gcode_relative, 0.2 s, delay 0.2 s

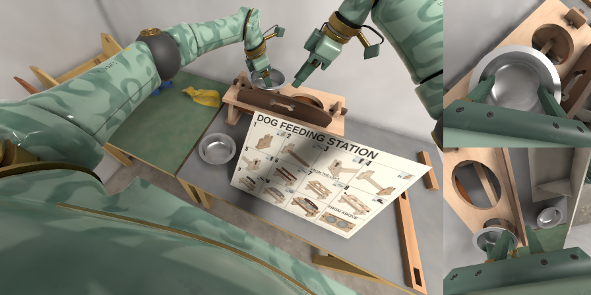R 595 -2 308, 0 26 -96, -100 0 0, 34. L 691 100 219, 25 -43 -87, -86 -50 0, 89. Base. Camera 125 29 572, 48 23 -84, 43 -90 0

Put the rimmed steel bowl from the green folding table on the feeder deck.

T2 G91 G1 X0.5 Y-0.2 Z-2.0 A0.0 B0.0 C0.0 S93.4
